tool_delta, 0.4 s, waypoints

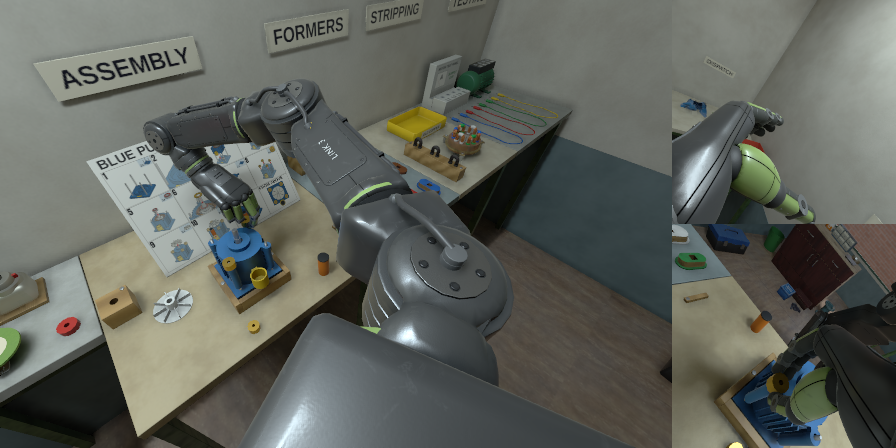R -205 464 475, 7 100 -4, 89 -8 -45, 20, tips 14 29 124, 24 63 126, 6 64 126, -10 40 66, -21 39 59. L -515 17 -210, -75 16 64, 66 29 69, 96, tips 15 12 123, 21 -106 124, 4 -106 125, -13 -107 122, -28 -104 102. Base. Head -65 45. Camera 1428, 0 71 70, 100 0 0

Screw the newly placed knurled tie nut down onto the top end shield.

R501500500501496557480t506542478i496477490m499479489r500500497l501500497 L500500500 B500500500
